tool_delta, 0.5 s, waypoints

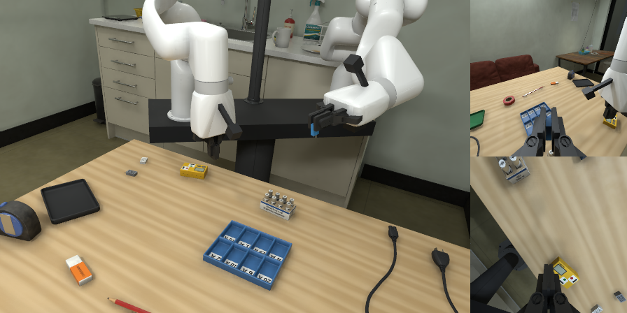R -24 373 719, 7 100 0, -83 6 -55, 0. L 191 234 610, -84 20 -51, -51 5 86, 7. Camera 1225, 4 48 88, 100 -8 0

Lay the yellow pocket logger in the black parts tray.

R491502502498499469538 L500500500500500500493
